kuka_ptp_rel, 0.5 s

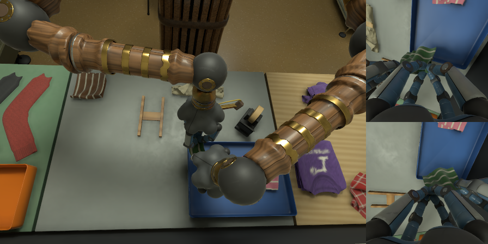R joints 32 73 -97 113 61 -86 116, 624 -20 179, 20 5 -98, 81 -57 14, 6, tips 0 -5 181, 9 3 177, 3 21 174, -7 6 182. L joints 16 81 -96 70 96 -87 -71, 725 1 178, -24 -5 -97, 54 83 -17, 2, tips 0 10 178, 15 2 179, 0 -12 180, -11 2 179. Torso joints 423. Base. Camera 824 -112 800, -37 7 -93, 1 100 7

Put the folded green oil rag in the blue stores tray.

R: PTP_REL {A1 -12.22, A2 -0.60, A3 2.91, A4 -11.47, A5 -0.01, A6 -0.29, A7 5.44}
R: GRIP(0.0)
L: PTP_REL {A1 3.27, A2 0.22, A3 -1.24, A4 -4.63, A5 0.38, A6 -1.01, A7 -12.72}
L: GRIP(0.0)
L: SET_thumb({thumb_x 0.0, thumb_y 12.6, thumb_z 9.8})
L: SET_index({index_x 17.7, index_y -0.8, index_z 15.8})
L: SET_middle({middle_x 0.1, middle_y -16.7, middle_z 16.7})
L: SET_ring({ring_x -17.8, ring_y -0.1, ring_z 16.8})
